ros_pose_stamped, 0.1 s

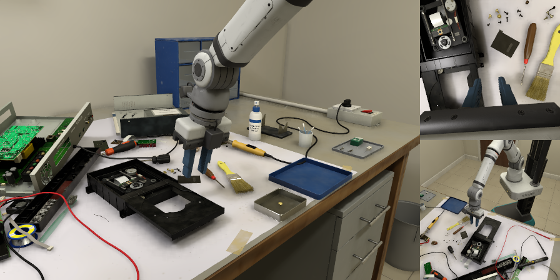R 557 419 66, 15 18 -97, 65 -76 -4, 30. Camera -95 372 363, 94 2 -33, 3 -100 1
pose: {position: {x: 0.5565, y: 0.4190, z: 0.0664}, orientation: {x: -0.932, y: -0.342, z: -0.104, w: 0.060}}
gripper: {position: 0.0303}

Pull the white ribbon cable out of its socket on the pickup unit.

pose: {position: {x: 0.5681, y: 0.4738, z: 0.0671}, orientation: {x: -0.915, y: -0.371, z: -0.141, w: 0.076}}
